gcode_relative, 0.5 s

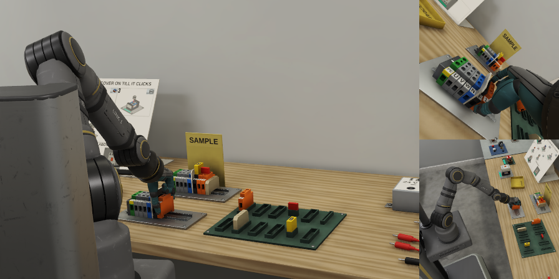R 572 46 42, 19 -1 -98, 95 -26 18, 36, tips 12 6 105, 13 72 106, 5 38 53. Base. Camera -842 -444 555, 94 25 -24, 24 -97 -7

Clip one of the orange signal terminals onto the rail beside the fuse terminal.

G91 G1 X-0.6 Y1.6 Z-8.1 A0.0 B0.0 C0.0 S20.1
M100 (thumb) 2.6 25.3 -12.5
M100 (index) 3.7 -24.3 -12.9
M100 (middle) 0.0 0.0 1.1
